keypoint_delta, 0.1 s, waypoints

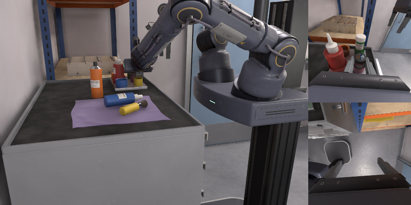R 55 163 1400, 0 100 0, -26 0 97, 110. L -83 198 1108, -21 40 89, 97 0 23, 30. Base. Camera 1216, 0 29 96, 100 0 0

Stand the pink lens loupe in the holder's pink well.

R500500499499500501499500501 L500500500493501499508501502 B500499500
